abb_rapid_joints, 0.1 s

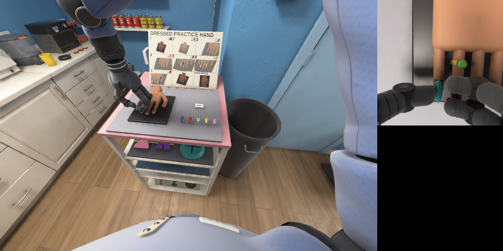R joints 133 -4 -109 107 -58 31 -60, 562 243 71, 7 -2 -100, -11 -99 1, 10, tips 0 -17 158, 15 16 160, -15 16 160. Torso joints 477. Camera 134 1 432, 67 2 -74, 3 -100 0
MoveAbsJ [133.2,-4.5,-108.9,107.5,-58.0,31.0,-59.8], vmax, fine, tool0;
g_MoveTo 10.1;
Set_thumb [0.0,-16.7,158.1];
Set_index [15.2,15.9,159.8];
Set_middle [-15.2,15.9,159.7];
Set_torso [477.5];

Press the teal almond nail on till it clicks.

MoveAbsJ [134.2,-5.7,-109.9,106.2,-59.5,33.6,-62.3], vmax, fine, tool0;
g_MoveTo 10.3;
Set_thumb [0.0,-16.8,158.2];
Set_index [15.2,15.7,160.5];
Set_middle [-15.2,15.6,159.4];
